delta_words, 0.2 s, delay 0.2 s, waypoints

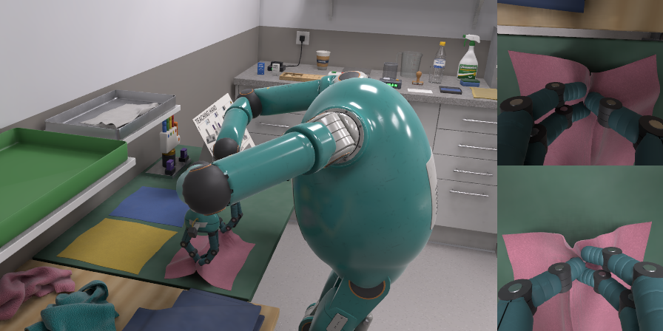R -49 719 1362, -1 100 1, 96 1 -28, 0, tips 0 -4 142, 12 9 144, -12 2 145. L -97 721 1183, 1 100 1, -96 1 28, 0, tips 0 13 142, 12 -2 141, -12 4 144. Base. Camera 776, 1 36 93, 100 -3 0

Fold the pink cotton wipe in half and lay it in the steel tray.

R right 1 up 44 tipnear 1 tipright 1t500519488i500486494m500482489 L up 44 near 1 ccw 1 tipright 1t500481489i500506496m500517491 B500500500
